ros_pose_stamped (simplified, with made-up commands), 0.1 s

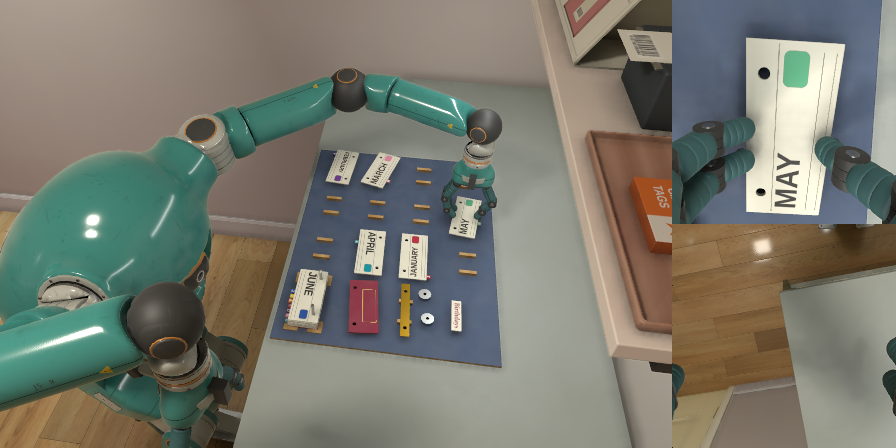R 371 -346 1073, 0 0 -100, 0 100 0, 126, tips 0 -75 146, 12 74 147, -12 74 147. L 641 383 852, 0 0 -100, 100 -1 0, 38, tips 0 29 146, 12 -27 147, -12 -27 147. Base. Camera 615 -610 1754, -19 68 -70, 96 27 0
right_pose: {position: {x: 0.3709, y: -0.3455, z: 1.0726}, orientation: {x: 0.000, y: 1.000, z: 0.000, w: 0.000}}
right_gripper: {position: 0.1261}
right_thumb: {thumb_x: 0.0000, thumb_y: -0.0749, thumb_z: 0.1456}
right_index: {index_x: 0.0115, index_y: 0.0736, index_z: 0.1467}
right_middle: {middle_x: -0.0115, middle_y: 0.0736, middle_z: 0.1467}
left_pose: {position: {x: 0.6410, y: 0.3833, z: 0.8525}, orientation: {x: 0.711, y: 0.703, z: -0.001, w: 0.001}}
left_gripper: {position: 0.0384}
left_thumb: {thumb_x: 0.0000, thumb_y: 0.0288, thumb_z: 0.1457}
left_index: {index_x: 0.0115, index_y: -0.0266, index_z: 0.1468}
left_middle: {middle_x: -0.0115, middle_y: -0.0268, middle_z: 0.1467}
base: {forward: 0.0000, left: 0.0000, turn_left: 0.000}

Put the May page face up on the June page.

right_pose: {position: {x: 0.3710, y: -0.3456, z: 1.0726}, orientation: {x: 0.000, y: 1.000, z: 0.000, w: 0.000}}
left_pose: {position: {x: 0.6397, y: 0.3809, z: 0.8685}, orientation: {x: 0.717, y: 0.697, z: -0.001, w: 0.001}}
left_gripper: {position: 0.0235}
left_thumb: {thumb_x: 0.0000, thumb_y: 0.0138, thumb_z: 0.1417}
left_index: {index_x: 0.0115, index_y: -0.0164, index_z: 0.1440}
left_middle: {middle_x: -0.0115, middle_y: -0.0167, middle_z: 0.1438}
base: {forward: -0.0001, left: 0.0001, turn_left: 0.000}
